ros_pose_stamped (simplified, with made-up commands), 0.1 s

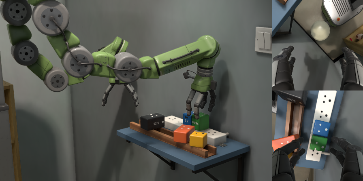R 618 -296 110, 1 18 -98, 94 34 7, 75, tips 19 -45 146, 18 46 147, -18 44 146, -18 -45 146. L 502 130 62, 0 0 -100, -80 60 0, 126, tips 18 74 147, 18 -74 147, -18 -74 147, -18 74 147. Base. Camera -418 -1612 614, 48 84 -25, 86 -50 -2
right_pose: {position: {x: 0.6181, y: -0.2959, z: 0.1097}, orientation: {x: -0.569, y: -0.818, z: -0.077, w: 0.046}}
right_gripper: {position: 0.0746}
right_thumb: {thumb_x: 0.0188, thumb_y: -0.0451, thumb_z: 0.1462}
right_index: {index_x: 0.0184, index_y: 0.0455, index_z: 0.1466}
right_middle: {middle_x: -0.0184, middle_y: 0.0444, middle_z: 0.1465}
right_ring: {ring_x: -0.0184, ring_y: -0.0452, ring_z: 0.1463}
left_pose: {position: {x: 0.5017, y: 0.1302, z: 0.0617}, orientation: {x: 0.449, y: -0.894, z: 0.000, w: 0.001}}
left_gripper: {position: 0.1261}
left_thumb: {thumb_x: 0.0184, thumb_y: 0.0740, thumb_z: 0.1466}
left_index: {index_x: 0.0184, index_y: -0.0741, index_z: 0.1465}
left_middle: {middle_x: -0.0184, middle_y: -0.0741, middle_z: 0.1465}
left_ring: {ring_x: -0.0184, ring_y: 0.0741, ring_z: 0.1465}
base: {forward: 0.0000, left: 0.0000, turn_left: 0.000}

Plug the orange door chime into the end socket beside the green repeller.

right_pose: {position: {x: 0.6125, y: -0.2976, z: 0.1180}, orientation: {x: -0.502, y: -0.862, z: -0.072, w: 0.023}}
right_gripper: {position: 0.0805}
right_thumb: {thumb_x: 0.0188, thumb_y: -0.0480, thumb_z: 0.1460}
right_index: {index_x: 0.0184, index_y: 0.0485, index_z: 0.1465}
right_middle: {middle_x: -0.0184, middle_y: 0.0484, middle_z: 0.1463}
right_ring: {ring_x: -0.0184, ring_y: -0.0490, ring_z: 0.1461}
left_pose: {position: {x: 0.5017, y: 0.1302, z: 0.0616}, orientation: {x: 0.449, y: -0.894, z: 0.000, w: 0.001}}
base: {forward: 0.0001, left: 0.0000, turn_left: 0.000}
